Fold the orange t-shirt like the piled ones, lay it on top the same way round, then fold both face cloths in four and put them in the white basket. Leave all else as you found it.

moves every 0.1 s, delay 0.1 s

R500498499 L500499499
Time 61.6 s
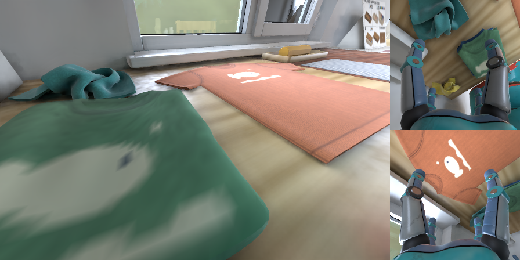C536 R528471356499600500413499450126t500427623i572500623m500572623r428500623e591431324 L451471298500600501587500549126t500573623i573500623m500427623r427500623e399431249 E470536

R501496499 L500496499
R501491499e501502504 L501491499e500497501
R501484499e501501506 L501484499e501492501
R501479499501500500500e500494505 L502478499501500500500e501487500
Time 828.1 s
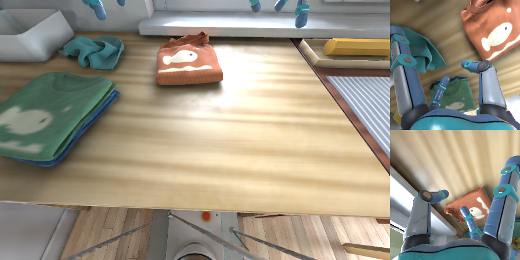C556 R539524343493599510403496475036t500475623i596500609m500525623r404500609e601475295 L454523347508599509597490524036t500525623i596500609m500475623r404500609e395461296 E500556

hold
hold
B501500500
B509500500
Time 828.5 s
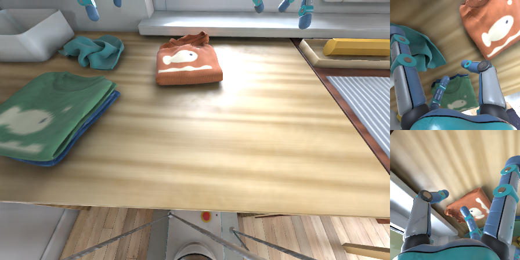C556 R540523342493599510403495478036t500475623i596500609m500525623r404500609e602475295 L454522346508599508597491521036t500525623i596500609m500475623r404500609e394460296 E500556

B522500500
R500501502 B530500500
B527500500
B515500500
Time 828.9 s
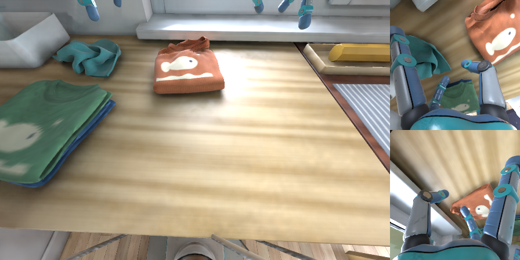C556 R540524342493599510403495478036t500475623i596500609m500525623r404500609e602475292 L454523346508599508597491521036t500525623i596500609m500475623r404500609e394460294 E500556

hold
hold
hold
hold
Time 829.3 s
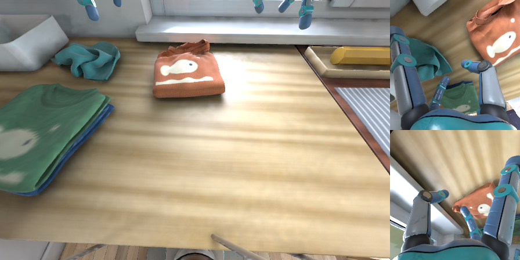C556 R540523342493599510403496478036t500475623i596500609m500525623r404500609e602475295 L454522346508599509597491521036t500525623i596500609m500475623r404500609e394460296 E500556

hold
hold
R498499499500498500500t500501500m500499500
R495500501500495499500
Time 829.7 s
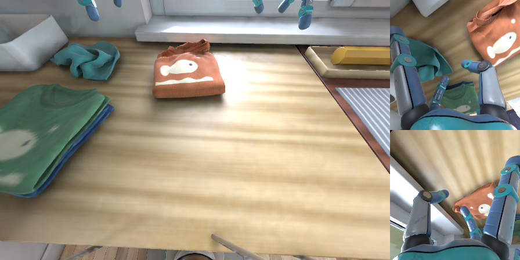C556 R540524342493599510403496478036t500475623i596500609m500525623r404500609e602475295 L454522346508599508597491521036t500525623i596500609m500475623r404500609e394461296 E500556

R491500501501492499500t500505498m500493498
R489500500501489499500t500503500m500497500
R488501501501487499500t500504498m500495498
R486502502501485498500t500509497i497500502m500488495r503500502
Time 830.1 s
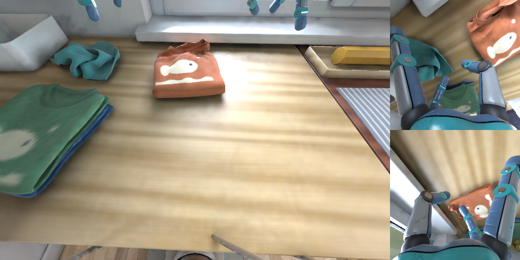C556 R536524343493599510407497465028t500479623i596500609m500521622r404500609e599475296 L454522346508599508597491521036t500525623i596500609m500475623r404500609e394461296 E500556

R485503501501485498500t500501500i500500499m500499500r500500499
R485503501501485498500t500503499i499500501m500494498r501500501
R486503502501485499500t500498502i502500498m500504503r497500497
R487503502501485499500t500501500i501500500m500499500r497500497
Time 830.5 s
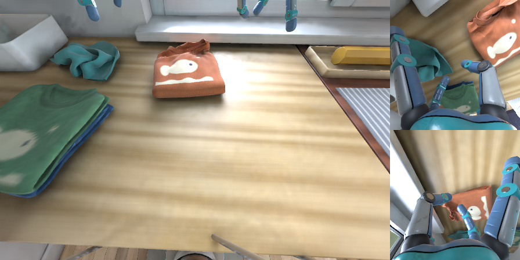C556 R529526344494599509417500444018t500483621i595500609m500515620r407500612e594476298 L454522346508599508597491521036t500525623i596500609m500475623r404500609e394460296 E500556

R487504501501484498500t500507497i498500502m500491496r499500499
R487505502501484498500t500502501i501500499m500499502r497500497
R486505502501485498500m500501503
R487504502501485499500t500499501i501500499m500500501
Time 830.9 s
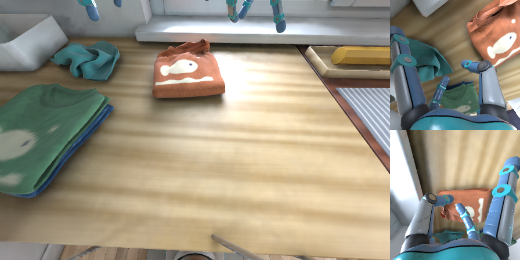C556 R524529345495599509432503426012t500486621i595500610m500512621r408500612e588476300 L454522346508599508597491521036t500525623i596500609m500475623r404500609e394460296 E500556

R487505502501485499500t500509496i499500501m500487493r499500499
R487506502501485498500t500503501i502500498m500497501r496500496
R487506503502485498500t500501502i502500498
R488505503502485498500t500499501m500501501r496500496
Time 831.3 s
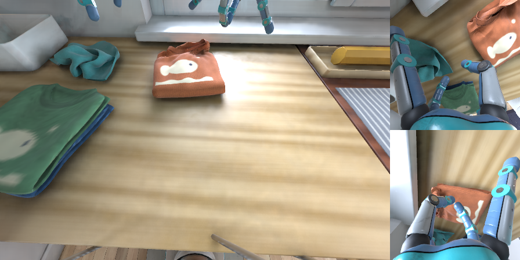C556 R518532346495600509451505413004t500490622i594500610m500508621r408500612e582477301 L454522346508599508597491521036t500525623i596500609m500475623r404500609e394460296 E500556

R488506502501485498500t500509495i499500501m500488493r498500498
R487507502501484498500t500501499i502500498m500498499r496500496
R487507502501484499500t500505498i500500499m500492497r497500498
R487508502501485499500t500499503i503500498m500502504r495500496
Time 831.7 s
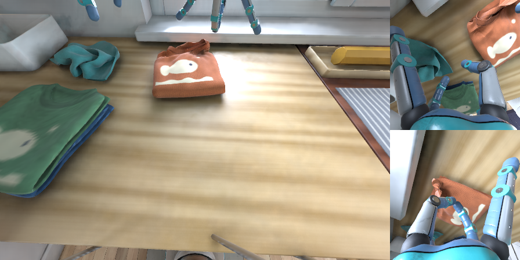C556 R513535348496600509473508404000t500493621i594500611m500505620r408500613e575478302 L454522346508599508597491521036t500525623i596500609m500475623r404500609e394460296 E500556

R487509502502485498500m500501503
R488509503502485498500t500502502m500500503
R490509504502485498500t500504501m500497501
R493510504501486498500t500503499m500497498
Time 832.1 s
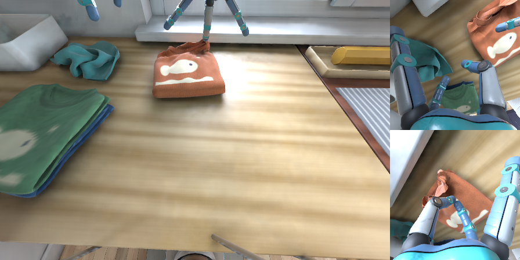C556 R507540349496599510496510401000t500493623i596500609m500506624r404500609e568479302 L454522346508599508597491521036t500525623i596500609m500475623r404500609e394460296 E500556

R495511506501490498500t500509495i498500502m500487492r501500501
R497511508501494499500t500510494i495500504m500485491r506500505
R498511510t500504498i495500504m500493497r507500505
R499510512501499500500i495500504r505500504
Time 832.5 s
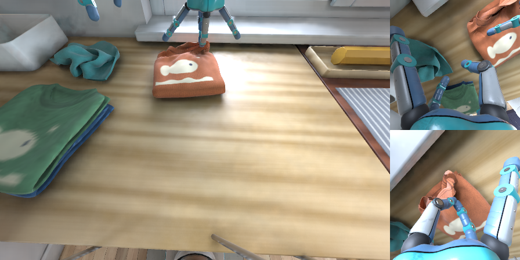C556 R505545353497599511510511401000t500495623i593500611m500504623r407500612e562481301 L454522346508599508597491521036t500525623i596500609m500475623r404500609e394460296 E500556

R499508514502500500500t500511494i495500504m500484490r503500502
R499506515503500500500t500518488i495500504m500474481r505500503
R498506515503500500500t500520485i494500504m500471476r506500504
R498507514504500500500i495500503m500472477r506500504
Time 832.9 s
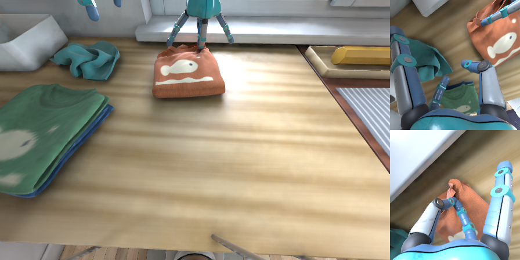C556 R505549359497599513510513401000t500496623i588500616m500503623r413500616e555483299 L454522346508599508597491521036t500525623i596500609m500475623r404500609e394460296 E500556

R498506512504500500500i496500503r506500503
R499506510504500500500t500519486i495500503r506500503
R499504508i496500502r505500503
R499503505502500500500i499500500r505500502
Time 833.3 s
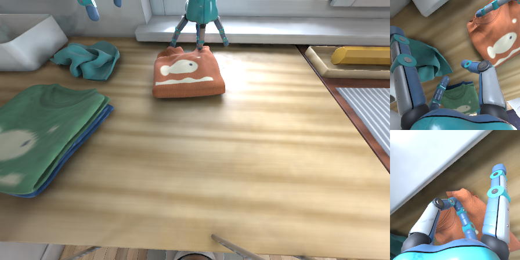C556 R504553364497598518510518402000t500496623i582500619m500503623r420500620e548484297 L454522346508599508597491521036t500525623i596500609m500475623r404500609e394460296 E500556

Ri499500500
Ri497500501
Ri496500502
Ri496500502
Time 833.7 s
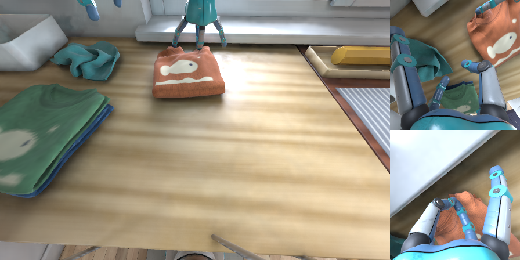C556 R504554365497598519510519402000t500496623i579500620m500503623r425500622e545484296 L454522346508599508597491521036t500525623i596500609m500475623r404500609e394460296 E500556

Rt500517489i495500502m500475481r502500501
R501493501t500517488i497500501m500474480r501500501
R500486502501501500500t500518487m500474479
R500479502t500513491i506500497m500480485r494500498
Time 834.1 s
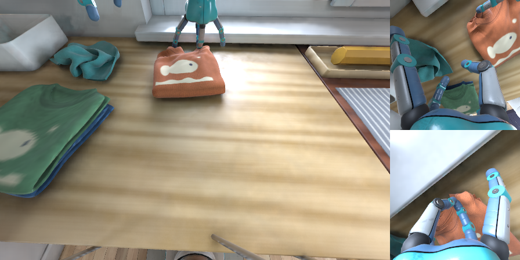C556 R504552366497598519510519402000t500496623i574500622m500503623r426500622e545484296 L454522346508599508597491521036t500525623i596500609m500475623r404500609e394460296 E500556

R501476501501501500500t500504497i514500492m500494495r488500494
R501477500500504501500t500493500i520500488m500507500r482500489
R502480498499508502500t500496500i515500490m500505500r486500490
R504481495498512503500t500492501i510500493m500509501r489500491
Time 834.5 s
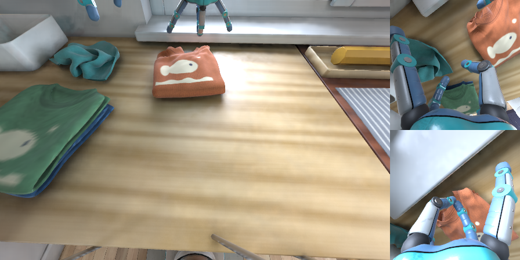C556 R505543367498598520505520402000t500493623i590500614m500506622r411500615e549480299 L454522346508599508597491521036t500525623i596500609m500475623r404500609e394460296 E500556

R507483492497514504500t500496501m500506501r496500497e521491506
R509485490497514504500t500494500m500507500
R511486488497514504500t500497500m500504500r497500497
R512488486496515504500t500496500m500505500r498500498
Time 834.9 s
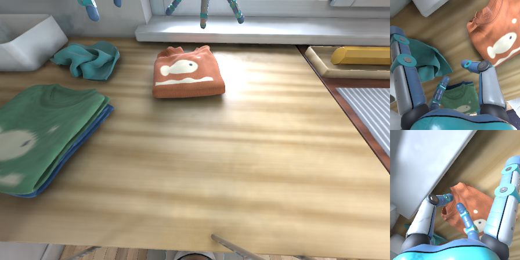C556 R508536363496598517484516403014t500486623i596500609m500513623r406500610e558476301 L454523346508599508597491521036t500525623i596500609m500475623r404500609e394461296 E500556

R513489485496515504500t500496500m500504500r498500498
R513490486496514504500t500496500m500504500
R513492486497514504500t500497500m500504500
R512494488497514504500t500497500m500504500
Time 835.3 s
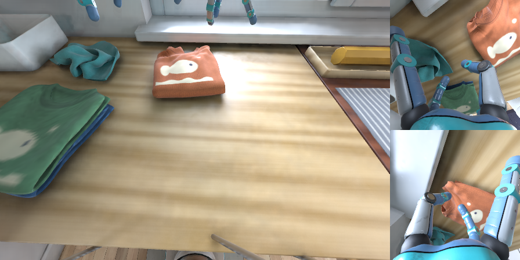C556 R513532357493599513462510408023t500481623i596500609m500518623r404500609e570476302 L454523346508599508597491521036t500525623i596500609m500475623r404500609e394461296 E500556

R512495489496514504500t500497500m500504500
R510497491496514503500t500497500
R509498493496515503500t500497500m500503500
R508498494496515502500
